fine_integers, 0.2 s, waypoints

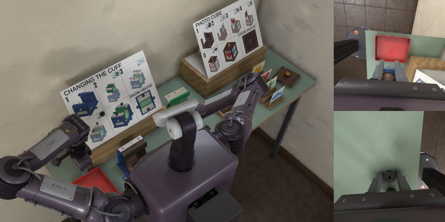R 341 -309 13, 0 0 -100, -100 -5 0, 36. L 398 190 285, 0 0 -100, 100 5 0, 26. Base. Camera -400 411 1572, 50 -39 -77, -59 -80 2
34089,-30943,1316,22726,-21663,-18,3574,39782,19008,28507,-21650,-22754,-44,2582,0,0,0

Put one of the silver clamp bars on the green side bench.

34066,-30837,1392,22732,-21664,-12,4274,39761,19008,28522,-21655,-22757,-42,2582,8,-5,0
